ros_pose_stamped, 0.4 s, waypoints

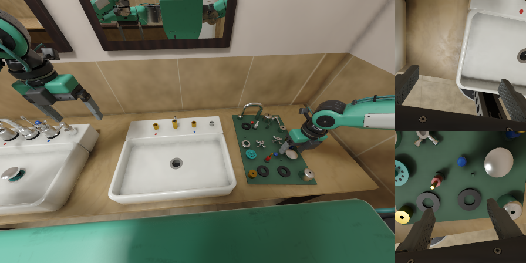R 395 -431 144, 1 0 -100, 0 -100 0, 72. L 446 331 351, 0 0 -100, 0 -100 0, 110. Base. Camera 130 -7 630, 63 -5 -77, -8 -100 0
right_pose: {position: {x: 0.3950, y: -0.4313, z: 0.1437}, orientation: {x: 1.000, y: -0.002, z: 0.004, w: 0.001}}
right_gripper: {position: 0.0720}
left_pose: {position: {x: 0.4456, y: 0.3315, z: 0.3509}, orientation: {x: -1.000, y: 0.000, z: 0.001, w: 0.002}}
left_gripper: {position: 0.1100}
base: {forward: 0.0000, left: 0.0000, turn_left: 0.000}

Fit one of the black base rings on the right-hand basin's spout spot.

right_pose: {position: {x: 0.3561, y: -0.4448, z: 0.1438}, orientation: {x: 1.000, y: 0.000, z: 0.000, w: 0.006}}
left_pose: {position: {x: 0.4463, y: 0.3326, z: 0.3505}, orientation: {x: -1.000, y: 0.000, z: 0.001, w: 0.001}}
base: {forward: 0.0001, left: -0.0003, turn_left: 0.000}
